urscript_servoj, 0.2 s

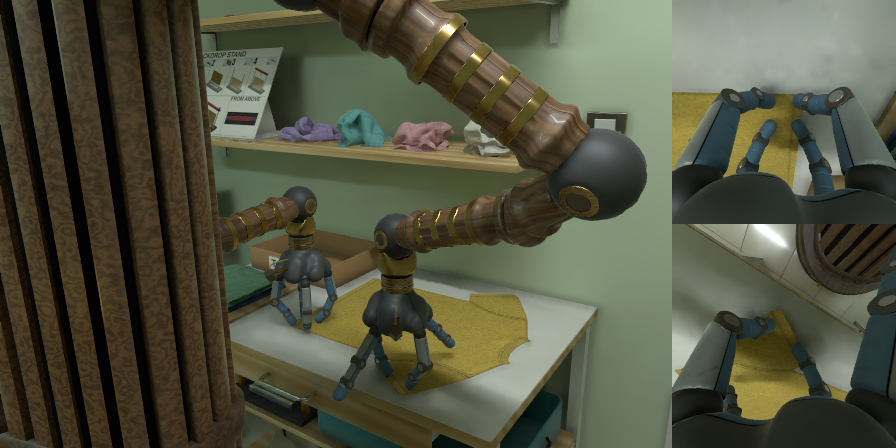R joints 92 58 -145 121 30 -71 -1, 318 -298 23, 0 0 -100, 52 86 0, 42, tips 0 -31 179, 145 0 158, 0 30 179, -146 0 158. L joints -91 11 69 92 -10 -95 -40, 503 -15 20, 0 0 -100, -48 88 0, 42, tips 0 31 179, 30 0 179, 0 -30 179, -30 0 179. Torso joints 524. Base. Camera -640 -568 617, 89 36 -28, 37 -93 -4
servoj([1.6005, 1.0076, -2.5368, 2.1082, 0.5281, -1.2456, -0.0260]) # right
rq_move(200) # right
set_thumb([0.000, -0.031, 0.179]) # right
set_index([0.145, 0.000, 0.158]) # right
set_middle([0.000, 0.030, 0.179]) # right
set_ring([-0.146, 0.000, 0.158]) # right
servoj([-1.5800, 0.1836, 1.1977, 1.6012, -0.1696, -1.6660, -0.6940]) # left
rq_move(201) # left
set_thumb([0.000, 0.031, 0.179]) # left
set_index([0.030, 0.000, 0.179]) # left
set_middle([0.000, -0.030, 0.179]) # left
set_ring([-0.030, 0.000, 0.179]) # left
set_torso([0.524])
set_base([0.000, 0.000, 0.0000])

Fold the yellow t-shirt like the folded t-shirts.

servoj([1.5995, 1.0062, -2.5371, 2.1047, 0.5278, -1.2437, -0.0266]) # right
set_index([0.147, 0.000, 0.158]) # right
set_middle([0.000, 0.031, 0.179]) # right
servoj([-1.5802, 0.1824, 1.1970, 1.5952, -0.1681, -1.6595, -0.6920]) # left
set_thumb([0.000, 0.030, 0.179]) # left
set_index([0.031, 0.000, 0.179]) # left
set_middle([0.000, -0.031, 0.179]) # left
set_ring([-0.031, 0.000, 0.179]) # left
